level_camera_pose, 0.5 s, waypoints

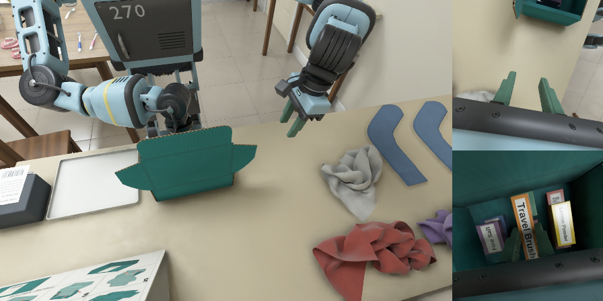R -100 577 371, 7 96 -25, -97 0 -26, 25. L 170 434 404, -17 99 -2, -23 -2 97, 40. Base. Camera 627, 2 80 60, 100 -2 0
R475644343507596475403500474025 L543608351483599498477498597040 B500500500

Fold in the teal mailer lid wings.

R475647343507597475403500475040
